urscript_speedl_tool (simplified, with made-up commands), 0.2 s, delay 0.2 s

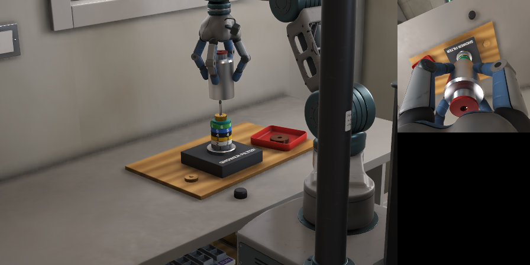R 44 438 1692, 1 100 -1, -92 1 39, 61, tips 0 -40 156, 40 0 157, 0 40 157, -40 0 157. Base. Camera 702, -1 33 94, 100 3 0

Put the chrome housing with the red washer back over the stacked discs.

speedl(in_tool([0.000, 0.000, 0.000, 0.00, 0.00, 0.00]), a=5)
rq_move(181)
set_thumb([0.000, 0.000, 0.000])
set_index([0.000, 0.000, 0.000])
set_middle([0.000, 0.000, 0.000])
set_ring([0.000, 0.000, 0.000])
set_base([0.000, 0.000, 0.00])
